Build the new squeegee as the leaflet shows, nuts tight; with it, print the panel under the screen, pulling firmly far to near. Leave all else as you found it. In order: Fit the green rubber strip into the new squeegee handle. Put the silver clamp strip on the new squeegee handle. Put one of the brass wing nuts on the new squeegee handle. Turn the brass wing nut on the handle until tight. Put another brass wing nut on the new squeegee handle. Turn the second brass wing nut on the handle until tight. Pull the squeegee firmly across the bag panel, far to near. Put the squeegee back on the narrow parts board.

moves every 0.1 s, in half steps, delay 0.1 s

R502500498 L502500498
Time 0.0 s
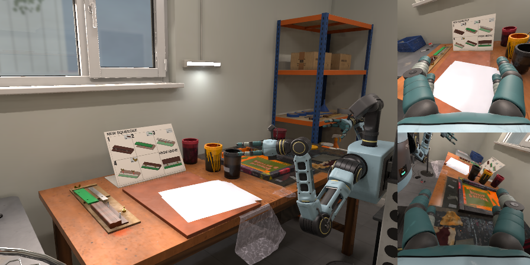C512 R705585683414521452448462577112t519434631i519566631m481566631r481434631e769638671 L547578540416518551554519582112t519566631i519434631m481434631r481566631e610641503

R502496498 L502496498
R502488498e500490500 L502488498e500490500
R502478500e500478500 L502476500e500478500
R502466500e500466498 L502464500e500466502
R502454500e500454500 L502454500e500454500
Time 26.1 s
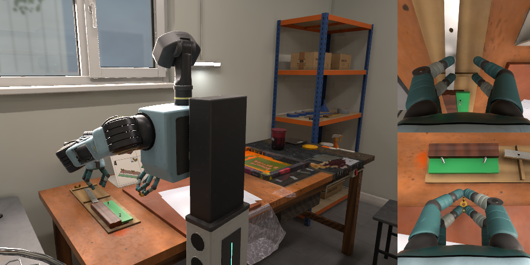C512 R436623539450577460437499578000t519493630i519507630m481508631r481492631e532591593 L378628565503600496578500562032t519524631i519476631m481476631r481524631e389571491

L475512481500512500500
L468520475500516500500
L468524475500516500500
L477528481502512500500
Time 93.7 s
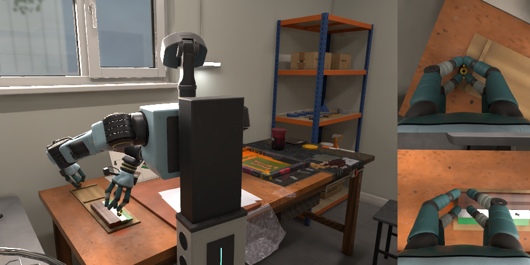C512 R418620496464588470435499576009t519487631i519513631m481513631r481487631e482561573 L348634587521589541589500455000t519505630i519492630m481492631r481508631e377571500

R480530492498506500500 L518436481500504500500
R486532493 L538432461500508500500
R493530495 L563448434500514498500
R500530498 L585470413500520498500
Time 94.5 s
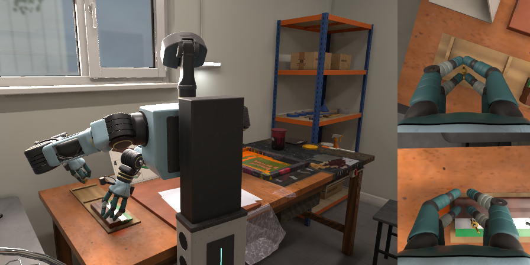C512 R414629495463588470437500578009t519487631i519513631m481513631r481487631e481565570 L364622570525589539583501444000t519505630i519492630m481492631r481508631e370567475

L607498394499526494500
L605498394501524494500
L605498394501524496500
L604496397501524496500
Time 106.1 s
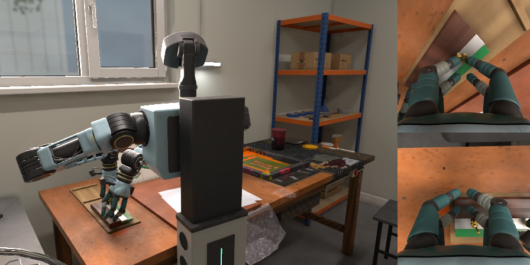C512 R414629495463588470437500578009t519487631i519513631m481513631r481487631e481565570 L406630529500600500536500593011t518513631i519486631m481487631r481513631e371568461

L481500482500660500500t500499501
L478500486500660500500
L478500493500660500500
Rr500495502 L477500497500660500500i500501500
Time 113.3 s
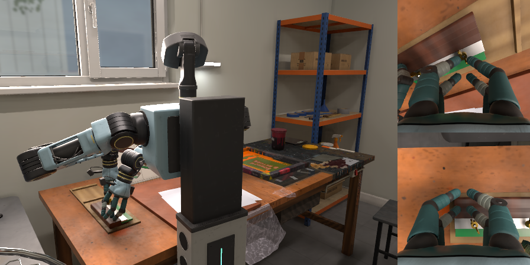C512 R414629495463588470437500578009t519487631i519513631m481513631r481487631e481565570 L406628533500600500457500591010t519513631i519487631m481488631r481513631e372571465

L506508488500578502500
Rm500507502 L505502478500630500500
L503500475500650500500
L498500474500656500500
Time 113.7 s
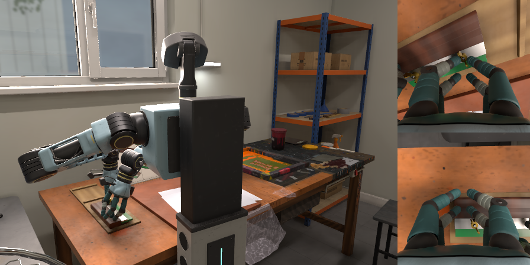C512 R414629495463588470437500578009t519487631i519513631m481513631r481487631e481565570 L406630532500600500482500598010t519513631i519487631m481488631r481513631e372570464

L493500477500658500500
L487500478500658500500
L484500483500660500500i500501499
L478500486500660500500t500500499
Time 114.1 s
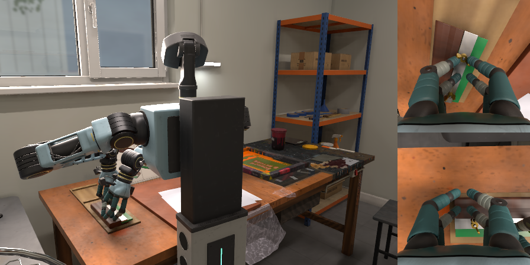C512 R414629495463588470437500578009t519487631i519513631m481513631r481487631e481565570 L405630527500600500573500569011t519513632i519486632m481488631r481513631e371565459

L478500493500660500500
L477498497500658500500
L476498503500658500500i500502500e495480497
L477498509500660500500
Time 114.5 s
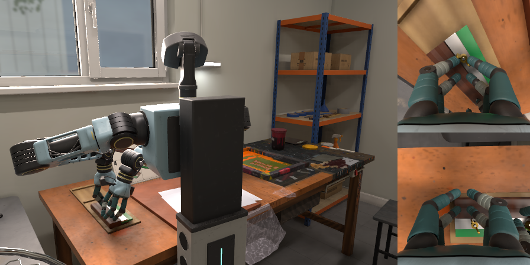C512 R414629495463588470437500578009t519487631i519513631m481513631r481487631e481565570 L401630526500600500600500498011t519514631i519486631m481488631r481513631e370562458

L481500515500660500500
L484500518500660500500t500499500
L489500517500632500500i500502499
L494500512500586500500t499498500
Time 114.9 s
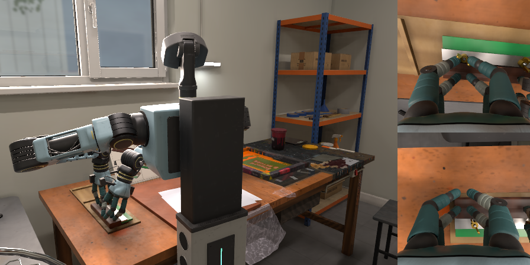C512 R414629495463588470437500578009t519487631i519513631m481513631r481487631e481566570 L398630528500600500552500415011t519514631i519487631m481487631r481513631e369561459

hold
hold
Lt500498500
hold
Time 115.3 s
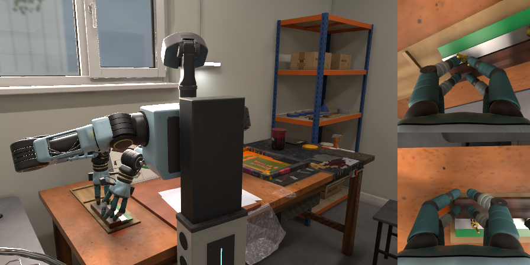C512 R414629495463588470437500578009t519487631i519513631m481513631r481487631e481566570 L397630529501600500527500404010t518513631i519487631m481488631r481513631e369561460

Rr500492503
L502498498500492500500
L506496492500450500500t500498499
L509492486500402500500
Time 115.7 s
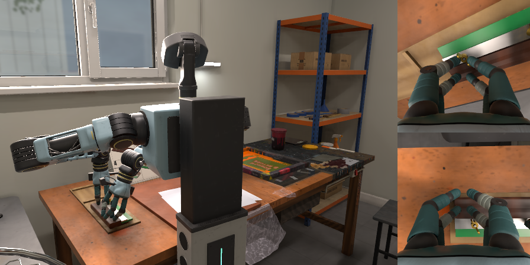C512 R414629495463588470437500578009t519487631i519513631m481513631r481487631e481566570 L397630529501600500528500404010t518513632i519487631m481488631r481513631e369561460

L514488482500366500500
L521486483500350500500i500500501
L524486486500344500500t500501500i500499500
L524486490500342500500i500499500
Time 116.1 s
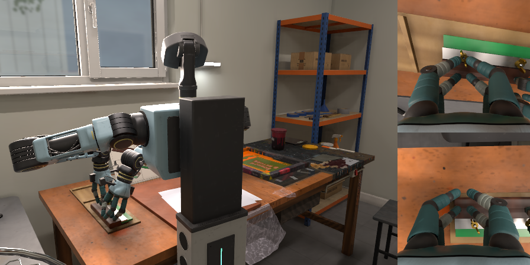C512 R414629495463588470437500578009t519487631i519513631m481513631r481487631e481566570 L399628527500600500585500448008t518512631i519488631m481487631r481513631e370560457

L526490496500340500500
L527492502500340500500
Rm500507503 L525496509500340500500e500516518
L522498514500342500500e501520522
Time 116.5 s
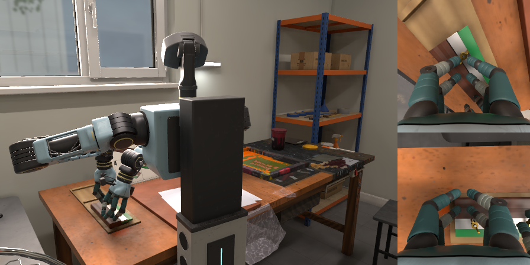C512 R414629495463588470437500578009t519487631i519513631m481513631r481487631e481566570 L403627526500600500594500534009t518513631i519487631m481487631r481513631e370562459

L519500518500342500500e501522524
Rm500507503 L515500521500342500500e502524526
L509500523500340500500
L505502523500340500500
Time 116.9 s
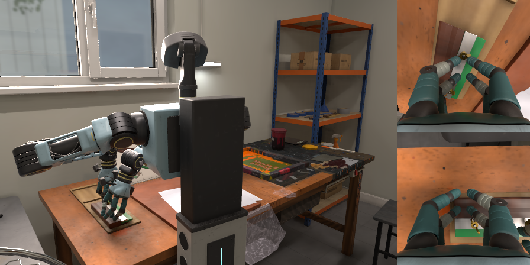C512 R414629495463588470437500578009t519487631i519513631m481513631r481487631e481565570 L406627529500600500533500594009t518513631i519487631m481487631r481513631e370566463

L499514523500340500500
L497524521500358500500
L498522509500440500500
L505512495500536500500
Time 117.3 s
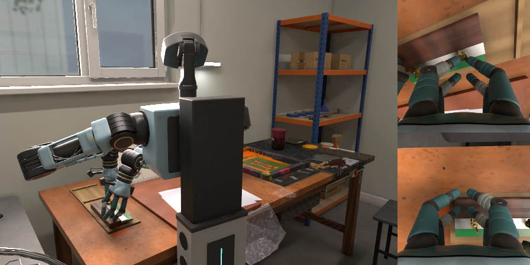C512 R414629495463588470437500578009t519487631i519513631m481513631r481487631e481565570 L406629533500600500452500588009t518513631i519487631m481487631r481513631e371570465

L506504482500608500500
L505500476502642500500
Rr500492502 L501500475500654500500
L494500475500658500500
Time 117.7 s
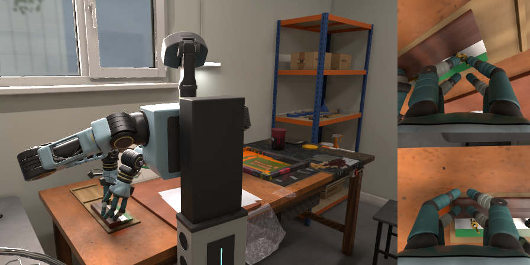C512 R414629495463588470437500578009t519487631i519513631m481513631r481487631e481565570 L406630531500600500503500600011t519513631i519486631m481487631r481513631e371568463

Rm500508502 L491500477500658500500i500501500
L485500481500660500500
L482500484500660500500
L479500488500660500500t500500501
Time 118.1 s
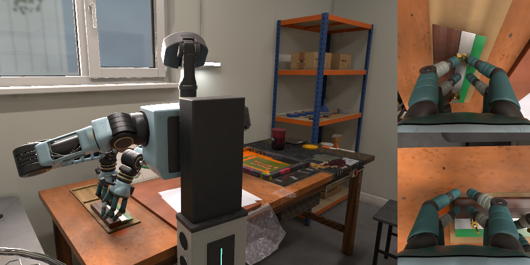C512 R414629495463588471437500578009t519487631i519513631m481513631r481487631e481565570 L405630527500600500573500569011t519513631i519486631m481487631r481513631e370565460

L476500495500660500500
Rr500492503 L476500501500658500500i500502500
L477500507500658500500
L480500511500660500500t500499499
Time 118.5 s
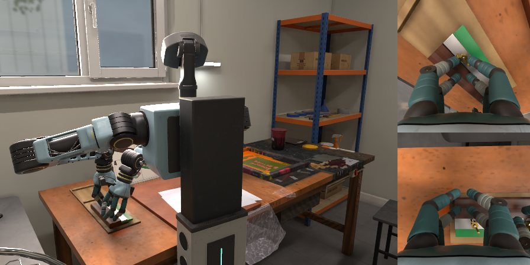C512 R414629495463588471437500578009t519487631i519513631m481513631r481487631e481565570 L401630526500600500599500486011t519514632i519486631m481487631r481513631e370561458

L483500516500660500500
L486500518500652500500
L491500514500610500500
Rm500507503 L498500509500562500500
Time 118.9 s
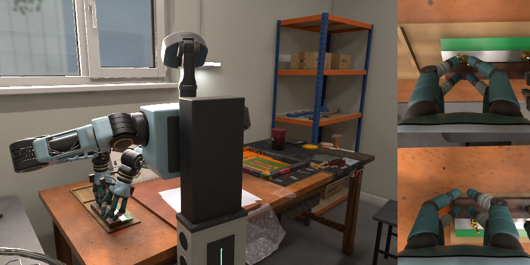C512 R414629495463588470437500578009t519487631i519513631m481513631r481487631e481565570 L397630529500600500544500410011t519514631i519487631m481487631r481513631e370561459

Lt500498499
hold
hold
Rm500508503
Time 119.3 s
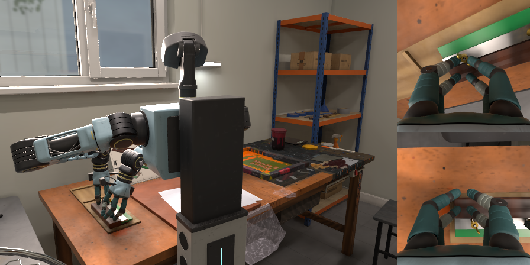C512 R414629495463588470437500578009t519487631i519513631m481513631r481487631e481565570 L397630529500600500527500404010t519513631i519487631m481487631r481513631e369561460

hold
L503498495500474500500
L508494488500426500500t500498500i500502499
L513490483500382500500e500486490
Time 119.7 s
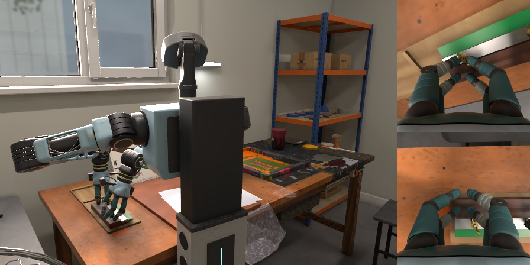C512 R414629495463588470437500578009t519487631i519513631m481513631r481487631e481565570 L397630529500600500534500406010t519513631i519487631m481487631r481513631e370561459

L516486482500356500500t500499500
Rr500492503 L521484485500346500500t500501500i500499500
L522484489500342500500
L525488494500342500500
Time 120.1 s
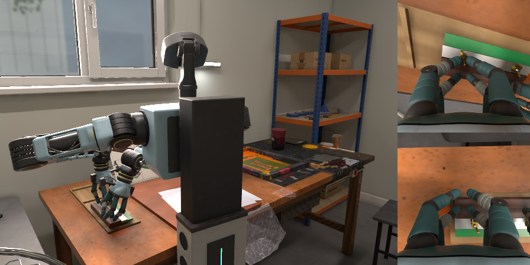C512 R414629495463588470437500578009t519487631i519513631m481513631r481487631e481565570 L399628527500600500585500448007t519512631i519488631m481487631r481513631e370559458

L527492500500342500500
L526494506500340500500
L523496511500340500500
L520498516500340500500
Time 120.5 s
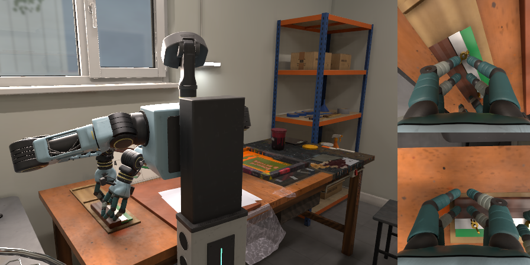C512 R414629495463588470437500578009t519487631i519513631m481513631r481487631e481565570 L403627526500600500594500534010t519513631i519487631m481487631r481513631e370561459

L517500519500342500500
L513502522500340500500
Rr500491503 L507502523500340500500
L501508524500340500500
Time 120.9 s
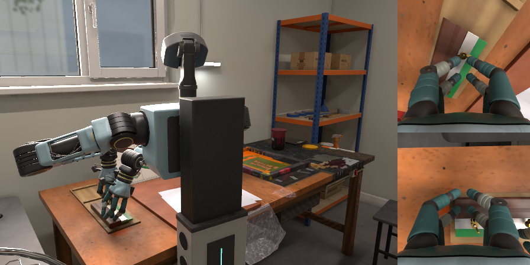C512 R414629495463588470437500578009t519487631i519513631m481513631r481487631e481565570 L406627530500600500522500598010t519513631i519487631m481487631r481513631e371567463

L495520524500342500500e506524519
L497522515
L502518502500490500500
L508508488500578500500
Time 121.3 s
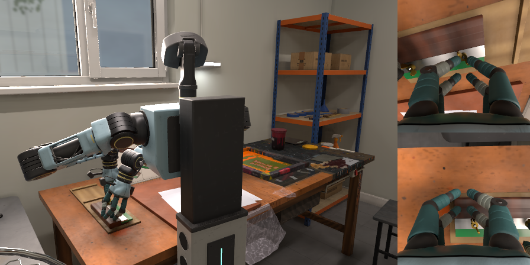C512 R414629495463588470437500578009t519487631i519513631m481513631r481487631e481565570 L406629533500600500452500588010t519513631i519487631m481487631r481513631e371570465

L506502480500630500500
L503500475500650500500
L496500474500656500500
L492500475502658500500
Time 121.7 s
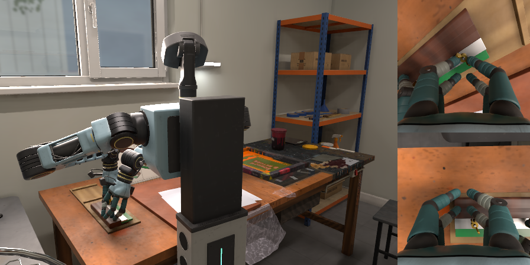C512 R414629495463588470437500578009t519487631i519513631m481513631r481487631e481565570 L406630531500600500504500600011t519513631i519486631m481487631r481513631e371568464

L487500478500658500500
L484500483500660500500i500501500
L481500488500660500500
L478500493500660500500
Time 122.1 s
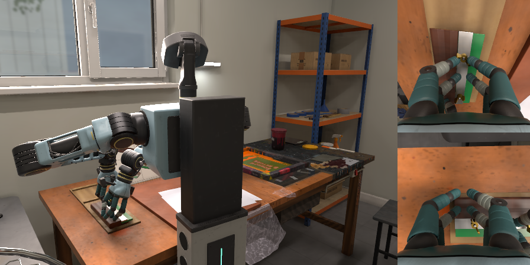C512 R414629495463588470437500578009t519487631i519513631m481513631r481487631e481565570 L404630527500600500580500560011t519513631i519486631m481487631r481513631e370564460

L475500497500660500500i500502500
L476500503500660500500t499499500
L477500509500658500500
L481500515500658500500
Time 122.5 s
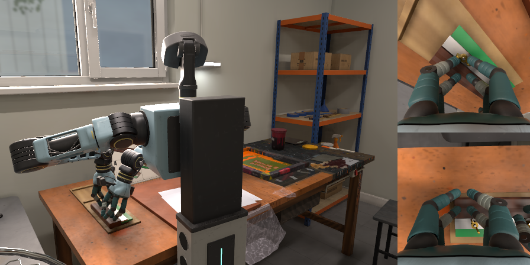C512 R414629495463588470437500578009t519487631i519513631m481513631r481487631e481565570 L400630526500600500597500475011t519513631i519486631m481487631r481513631e370561458

L484500518500660500500
L489500517500634500500t500499500i500502499
L494500512500586500500
hold
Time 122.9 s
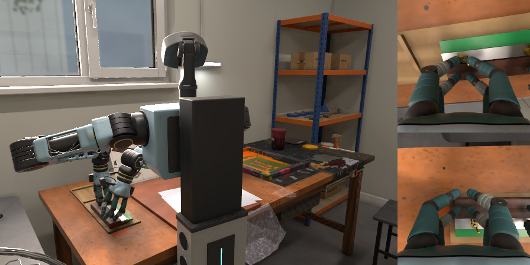C512 R414629495463588470437500578009t519487631i519513631m481513631r481487631e481565570 L397630529501600500538500407010t518514631i519487631m481487631r481513631e369561460

hold
hold
hold
Lt500498499
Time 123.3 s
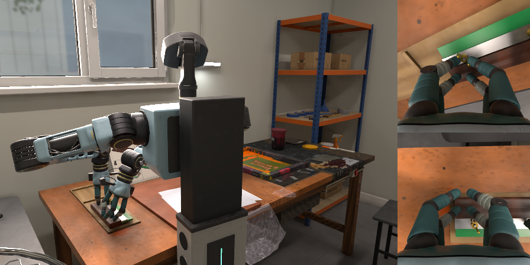C512 R414629495463588470437500578009t519487631i519513631m481513631r481487631e481565570 L397630529501600500527500404010t518514632i519487631m481487631r481513631e369561460

L502498498500492500500
L505496493500450500500e499492496
L509492486500402500500
L514488482500366500500t501498500
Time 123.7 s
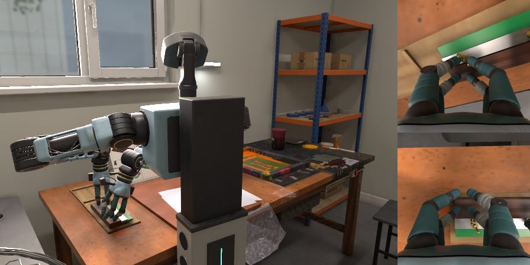C512 R414629495463588470437500578009t519487631i519513631m481513631r481487631e481565570 L397630529501600500541500409009t518513631i519488631m481487631r481513631e369560459

L520486481500350500500t501499500i500499500
L524486486500344500500t500501500
L525486492500342500500
L526490498500342500500
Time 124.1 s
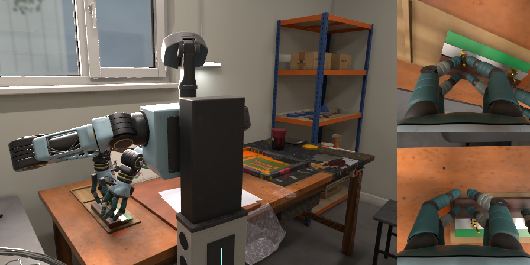C512 R414629495463588470437500578009t519487631i519513631m481513631r481487631e481565570 L400628526500600500595500468009t519512631i519487631m481487631r481513631e370560458

L527492502500342500500
L524496507500340500500
Rm500509503 L523498513500340500500e499518523
L518500516500340500500
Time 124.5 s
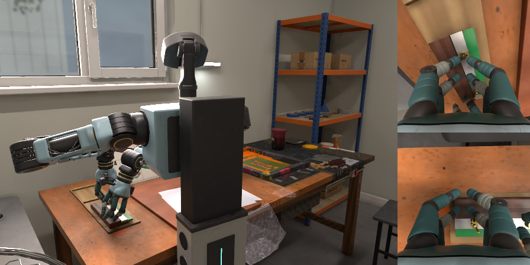C512 R414629495463588470437500578009t519487631i519513631m481513631r481487631e481565570 L404627527500600500584500554010t519513631i519487631m481487631r481513631e370563460

L515500521500340500500
Rr500490503 L509500523500340500500
L503502524500342500500
L499514525500342500500
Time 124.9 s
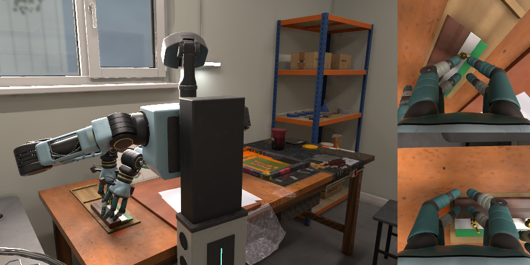C512 R414629495463588470437500578009t519487631i519513631m481513631r481487631e481565570 L406627530500600500511500599010t519513631i519487631m481487631r481513631e370566464

L495524522500358500500
L500522508500440500500
L505512493500534500500
L508504482500608500500
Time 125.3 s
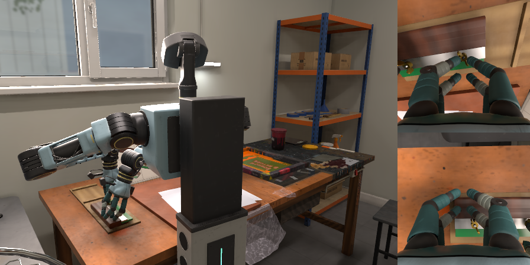C512 R414629495463588470437500578009t519487631i519513631m481513631r481487631e481565570 L406630533500600500451500587010t519513631i519487631m481487631r481513631e371570465

L505500476500642500500
L501500475500654500500
L495500477500658500500
L489500478500660500500i500501500
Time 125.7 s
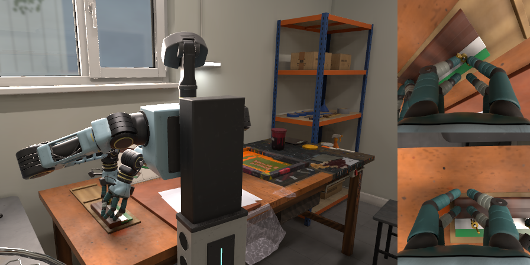C512 R414629495463588470437500578009t519487631i519513631m481513631r481487631e481565570 L406630530500600500525500597011t519513631i519486631m481487631r481513631e370566462

L485500481500660500500
L482500484500660500500
L479500488500658500500
L476500495500658500500t500499501i500502500
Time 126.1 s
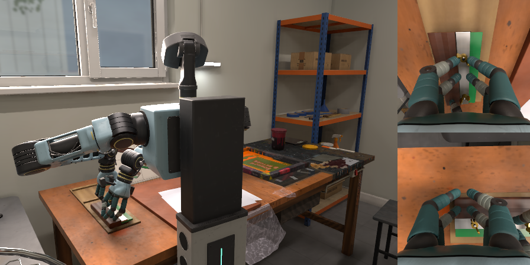C512 R414629495463588470437500578009t519487631i519513631m481513631r481487631e481565570 L404630526500600500591500541011t519513631i519486631m481487631r481513631e370562459

L476500501500660500500
L477500507500660500500
L480500511500660500500e497490507
L483500516500660500500t500499499e496494511
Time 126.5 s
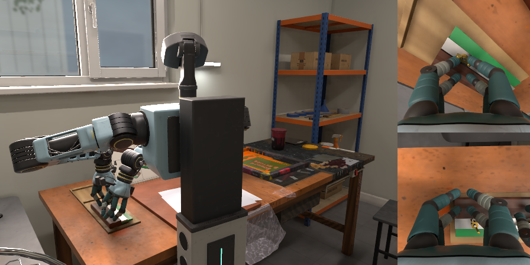C512 R414629495463588470437500578009t519487631i519513631m481513631r481487631e481565570 L400630527500600500589500455010t519513632i519487631m481487631r481513631e370560458

L486500518500652500500e495494515
Rm500509504 L491500514500610500500i500502499
L496500509500562500500
hold
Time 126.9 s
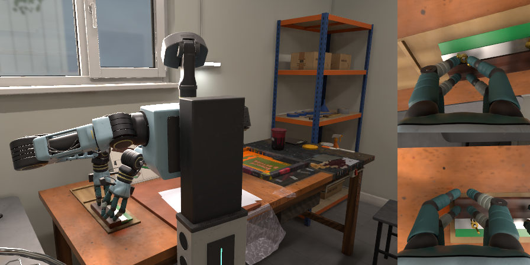C512 R414629495463588470437500578009t519487631i519513631m481513631r481487631e481565570 L397631529501600500533500406010t519513631i519487631m481487631r481513631e369560460

hold
Rm500510503
hold
Rr500491503 Lt499499499
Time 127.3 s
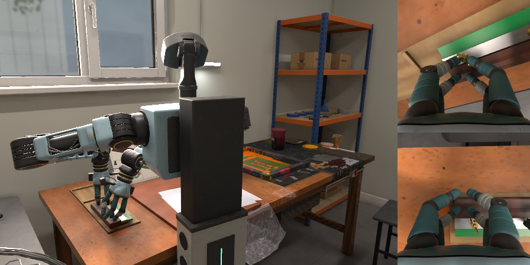C512 R414629495463588471437500578009t519487631i519513631m481512632r481486631e481565570 L397631530500600500527500404010t519513631i519487631m481487631r481513631e369560460

L503498495500474500500
L508494488500426500500
L513490483500382500500t500498499
L516486482500356500500i500500499
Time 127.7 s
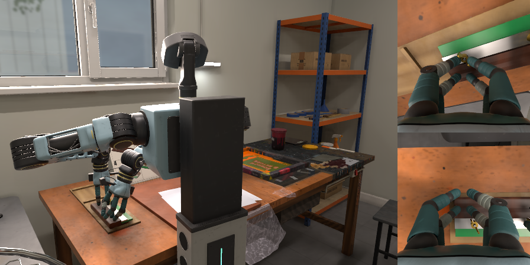C512 R414629495463588471437500578009t519487631i519513631m481513632r481486631e481565570 L397630529500600500548500412009t518513631i519488631m481487631r481513631e369559459

Rr500492502 L521484485500346500500t501500500i500499500
Rm500510502 L524486488500342500500
L525488494500342500500t500501501
L526492498500340500500
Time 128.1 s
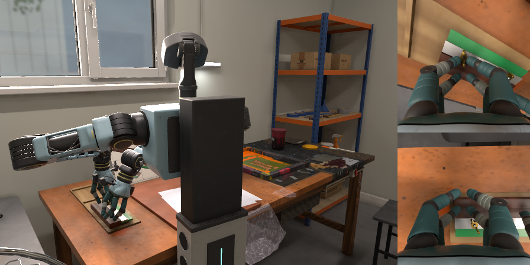C512 R414629495463588471437500578009t519487631i519513631m481513631r481487631e481565570 L400628526500600501595500468009t519512630i519488630m481487631r481513631e369559458

Rm500510503 L526494504500340500500
L525498511500340500500
L522498516500342500500
Rr500491503 L517500519500342500500e501522524
